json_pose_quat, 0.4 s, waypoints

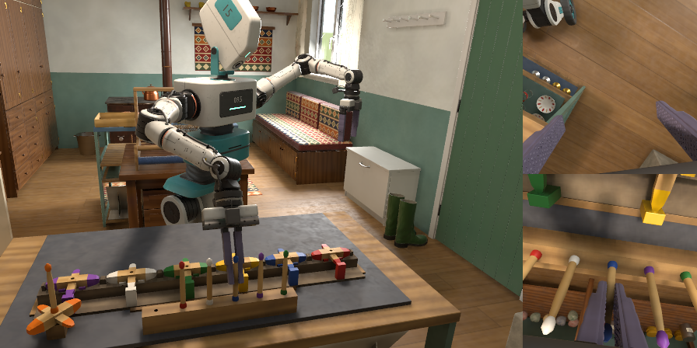R 629 -595 117, 39 -31 -87, 63 78 0, 10. L 440 419 259, 0 0 -100, 0 100 0, 128. Base. Camera 1126 -1214 630, -55 78 -31, 81 58 3
{"right": {"position": [0.629, -0.595, 0.117], "rotation": [0.243, 0.324, 0.910, -0.084], "gripper": 0.010}, "left": {"position": [0.440, 0.419, 0.259], "rotation": [0.000, 0.000, 1.000, 0.000], "gripper": 0.128}, "base": [0.000, 0.000, 0.000]}

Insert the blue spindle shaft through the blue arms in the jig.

{"right": {"position": [0.627, -0.594, 0.167], "rotation": [0.244, 0.324, 0.910, -0.085], "gripper": 0.000}}
